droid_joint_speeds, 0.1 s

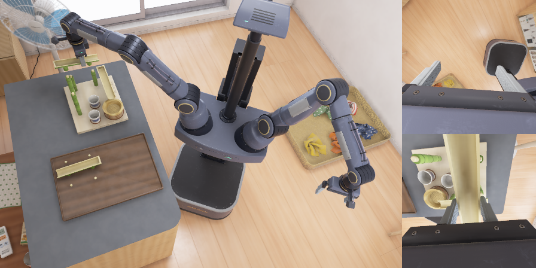R joints 79 25 -31 56 18 83 -54, 13 -736 267, 1 1 -100, -77 -64 -1, 41. L joints 40 2 0 95 -16 71 -36, 306 497 275, 0 0 -100, 0 -100 0, 110. Torso joints 536. Camera 938 -37 1509, -51 -4 -86, -27 95 12

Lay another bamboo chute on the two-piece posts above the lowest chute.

[0.25, 0.26, 0.04, -0.07, 0.16, -0.16, -0.20, 0.72, 0.00, 0.00, 0.00, 0.00, 0.00, 0.00, 0.00, 0.00, 0.000]
